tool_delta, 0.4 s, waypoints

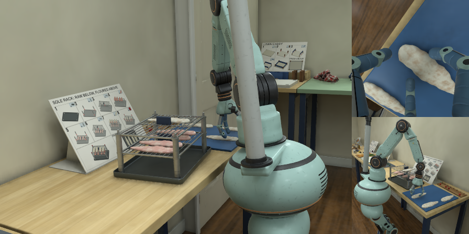R 225 451 1590, 16 98 -7, -93 18 32, 68, tips 0 -42 144, 36 21 144, -36 21 144. Base. Camera 495, -1 23 97, 100 4 0

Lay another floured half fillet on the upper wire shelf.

R499504522500500500489t500506495i493495490m508495491 B500500500
